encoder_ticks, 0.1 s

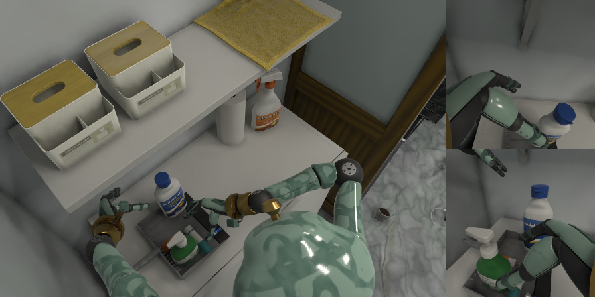R joints 109 48 71 126 56 34 -71, 390 -4 143, -9 68 -73, 99 13 0, 73, tips 13 -4 105, 17 81 107, 3 82 105. L joints 159 -4 -8 101 77 -30 -16, 500 109 254, 24 -75 -62, -88 -43 18, 81, tips 13 10 103, 18 -89 104, 3 -90 105. Torso joints 619. Camera 61 116 1014, 47 -30 -83, -56 -83 -2
3286,2590,2850,3487,2690,2430,1235,73,13,-4,105,17,81,107,3,82,105,3859,2005,1954,3199,2919,1710,1869,81,13,10,103,18,-89,104,3,-90,105,619

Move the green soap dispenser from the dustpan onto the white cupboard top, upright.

3219,2548,2869,3481,2583,2460,1316,70,13,-1,105,17,84,105,3,79,105,3859,2005,1954,3199,2919,1709,1869,81,13,10,103,18,-89,104,3,-89,105,619
